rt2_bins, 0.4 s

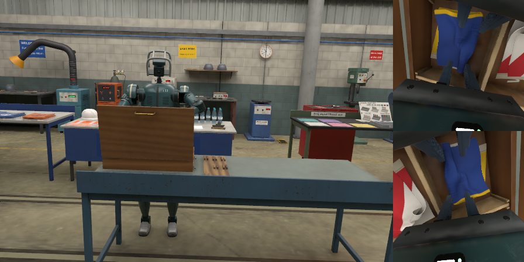R 459 -49 59, 26 11 -96, 96 -9 25, 28. L 474 41 63, 25 -17 -95, -96 9 -27, 28. Base. Camera 2490 272 663, -98 2 -20, 1 100 3

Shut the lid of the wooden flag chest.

0 118 114 179 119 133 133 189 118 143 179 138 130 135 190 128 128 128
